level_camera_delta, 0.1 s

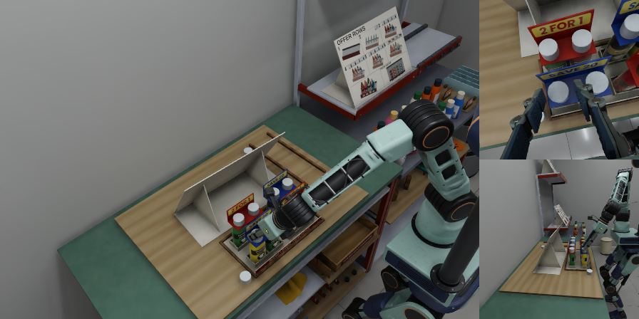R 1 1060 761, -35 85 40, 75 0 66, 49. Base. Camera 1239, -4 70 71, 100 6 0

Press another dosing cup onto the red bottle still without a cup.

R506465522499496498504 B500500500
